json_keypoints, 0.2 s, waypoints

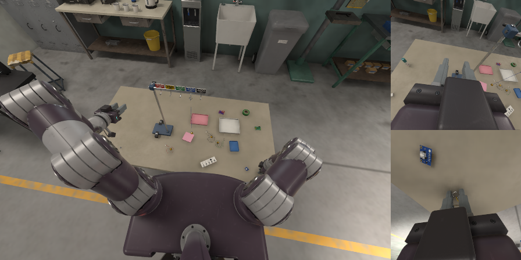R 306 -444 772, 0 0 -100, 87 -49 0, 18. L 471 428 1218, 91 -9 -40, -10 -100 0, 36. Base. Camera 8 5 1793, 51 3 -86, 6 -100 0
{"right": {"points": [305.9, -443.8, 892.0, 289.4, -434.6, 772.0, 322.2, -452.9, 772.0]}, "left": {"points": [361.9, 439.0, 1266.6, 468.5, 400.5, 1218.3, 474.1, 455.9, 1218.5]}, "base": [0.0, 0.0, 0.000]}

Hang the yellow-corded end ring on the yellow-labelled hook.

{"right": {"points": [306.3, -443.4, 889.5, 294.4, -437.1, 769.3, 320.1, -451.8, 769.7]}, "left": {"points": [362.4, 438.8, 1266.7, 469.0, 400.4, 1218.3, 474.5, 455.8, 1218.5]}, "base": [0.0, 0.2, 0.000]}
